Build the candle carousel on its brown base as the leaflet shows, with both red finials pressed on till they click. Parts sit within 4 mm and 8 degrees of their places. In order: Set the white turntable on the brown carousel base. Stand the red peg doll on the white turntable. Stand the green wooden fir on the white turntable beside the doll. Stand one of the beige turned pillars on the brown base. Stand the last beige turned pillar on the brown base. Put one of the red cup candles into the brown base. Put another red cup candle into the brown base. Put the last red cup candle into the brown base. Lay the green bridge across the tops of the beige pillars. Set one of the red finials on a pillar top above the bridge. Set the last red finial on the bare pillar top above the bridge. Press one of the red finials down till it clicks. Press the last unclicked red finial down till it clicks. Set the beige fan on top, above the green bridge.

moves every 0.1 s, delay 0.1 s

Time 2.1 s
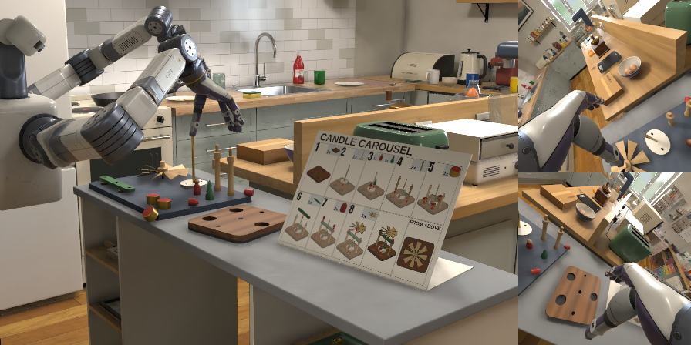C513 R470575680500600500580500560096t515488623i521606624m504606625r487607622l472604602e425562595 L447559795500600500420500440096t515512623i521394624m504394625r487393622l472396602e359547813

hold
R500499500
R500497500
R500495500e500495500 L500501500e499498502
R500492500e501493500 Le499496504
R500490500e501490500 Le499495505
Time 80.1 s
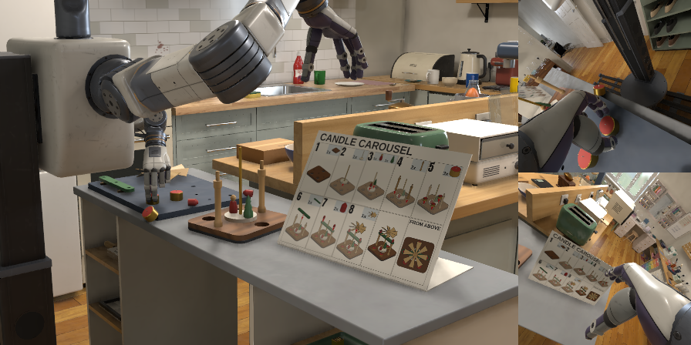C513 R533533597500600500580500560096t515488623i521606624m504606625r487607622l472604602e487521512 L422631733501600500487500599043t515482625i523425625m506424625r490460566l479461560e344575742

Lt500496500i500505500m501505500
Lt500496500i500505500m500505500
Lt500495500i500505500m500505500
Lt500495500i500505500m500506500
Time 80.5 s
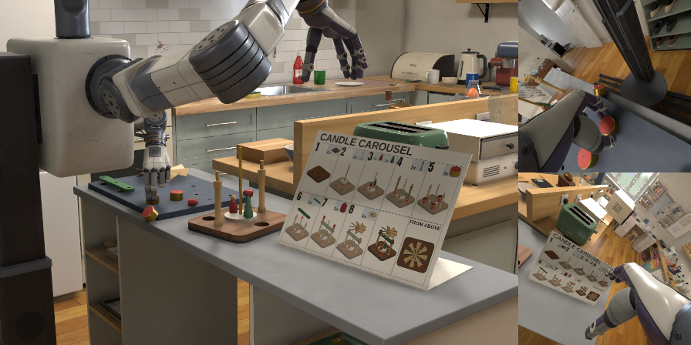C513 R533533597500600500580500560096t515488623i521606624m504606625r487607622l472604602e487521512 L422631733501600500487500599034t515479625i523431626m506430626r490460566l479461560e344575742

Lt500498500i500501500m500501500
Lt500491498i500503499m500503498r500499499l500500499
Lt501484496i499506498m499506497r500500497l501500497
Lt501481495i499508498m499509497
Lt501483496r500500497l501499497
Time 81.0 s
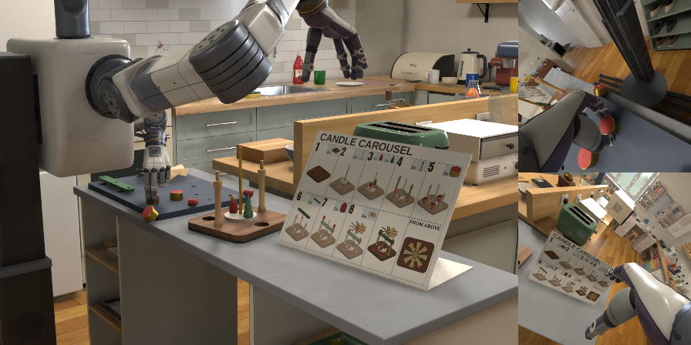C513 R533533597500600500580500560096t515488623i521606624m504606625r487607622l472604602e487521512 L422631733501600501487500599031t516477624i523431625m506430625r490460563l479461557e344575742

Lt501483496i499510498m500510497r500500497l501499497
Lr500500497
Lr500500497l500500498
hold
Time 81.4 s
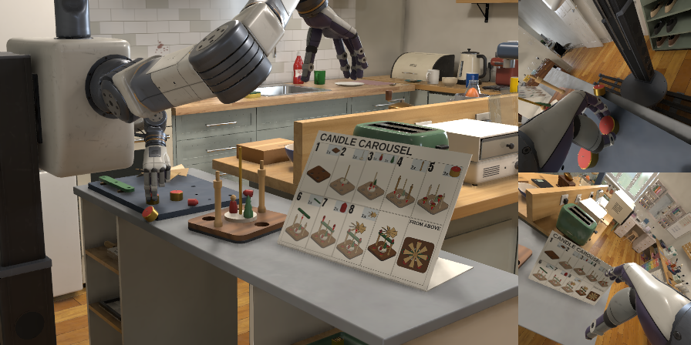C513 R533533597500600500580500560096t515488623i521606624m504606625r487607622l472604602e487521512 L422631733501600500487500599031t516477624i524432626m506431625r490460560l479460554e344575742

L500499500r500499497l500500498
L500496500
L500490500
L500480500500501500500r500499499l500499499
L502472498
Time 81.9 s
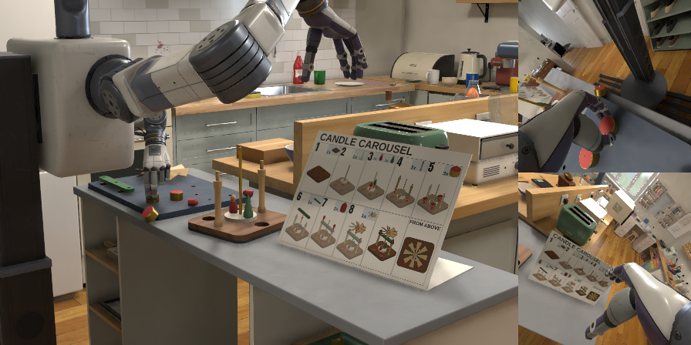C513 R533533597500600500580500560096t515488623i521606624m504606625r487607622l472604602e487521512 L422628733500600500487500599031t516477624i524432626m506431625r490459557l479460552e344573743

L511473490500502500500
L522480479499503500500r499499499l500499499
L533492469499504500500
L540500462500504500500
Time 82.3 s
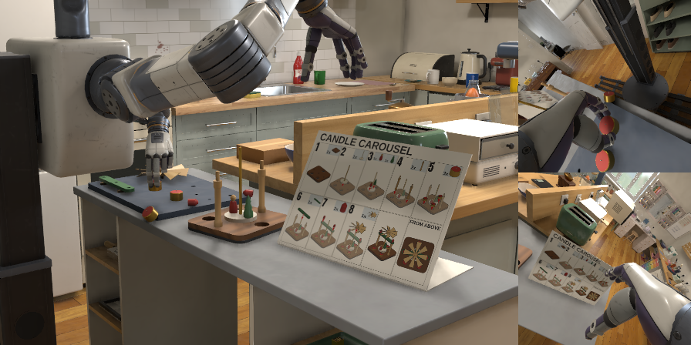C513 R532533597500600500580500560096t515488623i521606624m504606625r487607622l472604602e487521512 L427619728501600500491500600031t516477624i524432626m506431625r490458556l478459551e351576744

L543504460500504500500
L543504459499503500500
L542505460499503500500
L542505459500503500500
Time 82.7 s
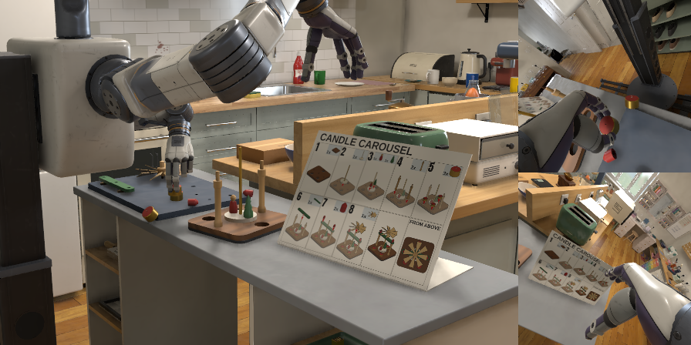C513 R533533597500600500580500560096t515488623i521606624m504606625r487607622l472604602e487521512 L442620714500600499495501600031t516477624i524432626m506431625r490458556l478458551e365584742

L543505460500504500500
L541505461
L533509468499503499500
L523512477
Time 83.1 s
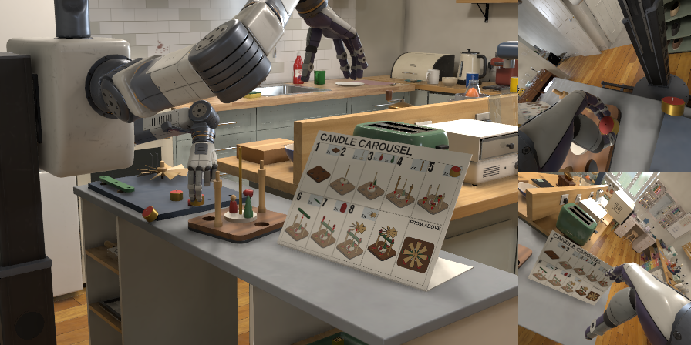C513 R533533597500600500580500560096t515488623i521606624m504606625r487607622l472604602e487521512 L461623696499600499500501600031t516477624i524432626m506431625r490458556l478458551e389591735

L512513488500501499500
L504511496
L500508500
hold
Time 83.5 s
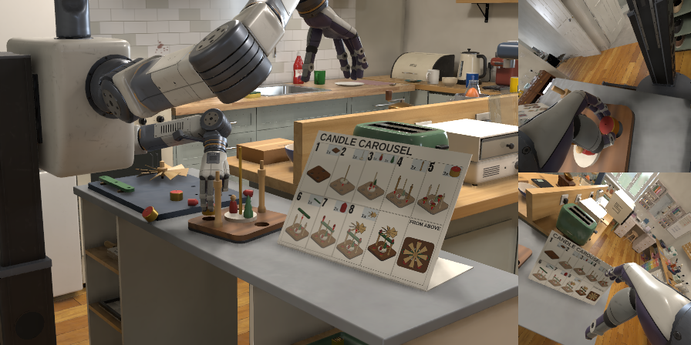C513 R533533597500600500580500560096t515488623i521606624m504606625r487607622l472604602e487521512 L465627692500600499501501600031t516477624i524432626m506431625r490458556l478458551e392593732

hold
hold
L500502500
L500504500
